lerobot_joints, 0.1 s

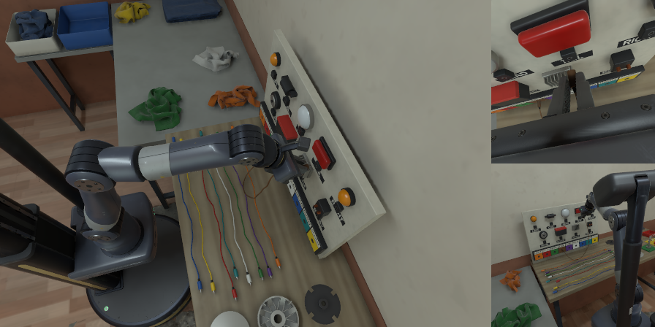R joints 13 24 49 11 64 -14, 656 -94 321, 71 2 -71, 1 -100 -2, 12. Torso joints 356. Base. Camera 394 -395 925, 17 49 -86, 96 -27 4
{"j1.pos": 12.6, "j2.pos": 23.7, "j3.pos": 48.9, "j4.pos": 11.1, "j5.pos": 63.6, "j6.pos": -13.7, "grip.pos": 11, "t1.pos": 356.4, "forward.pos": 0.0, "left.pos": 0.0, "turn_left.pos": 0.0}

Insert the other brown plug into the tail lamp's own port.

{"j1.pos": 12.7, "j2.pos": 24.7, "j3.pos": 49.6, "j4.pos": 11.3, "j5.pos": 61.7, "j6.pos": -14.1, "grip.pos": 0, "t1.pos": 356.4, "forward.pos": 0.1, "left.pos": 0.0, "turn_left.pos": 0.0}
